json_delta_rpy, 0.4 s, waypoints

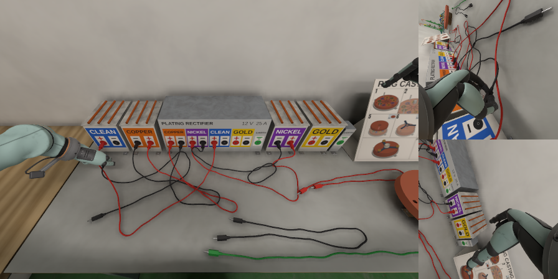R 470 -409 343, 11 -27 -96, 93 36 0, 61, tips 13 -11 103, 13 89 104, 5 37 63. L 512 360 54, 43 18 -89, 0 98 20, 1, tips 16 -30 90, 15 -49 92, 5 -39 51. Base. Head 0 34. Camera 182 0 509, 70 0 -71, 0 -100 0

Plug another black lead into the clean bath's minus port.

{"right": {"position": {"x": -0.1, "y": -0.2, "z": -0.1}, "thumb": {"thumb_x": -0.3, "thumb_y": 0.3, "thumb_z": 0.1}, "index": {"index_x": 0.4, "index_y": 0.2, "index_z": 0.3}, "middle": {"middle_x": -0.2, "middle_y": -0.4, "middle_z": 0.7}}, "left": {"position": {"x": 14.4, "y": 0.8, "z": -2.4}, "rotation": {"roll": 0.2, "pitch": 1.6, "yaw": -2.2}, "grip": 0.00, "thumb": {"thumb_x": 0.6, "thumb_y": -13.7, "thumb_z": -7.5}, "index": {"index_x": 3.0, "index_y": 14.0, "index_z": -8.2}, "middle": {"middle_x": 0.0, "middle_y": 0.4, "middle_z": 0.4}}}
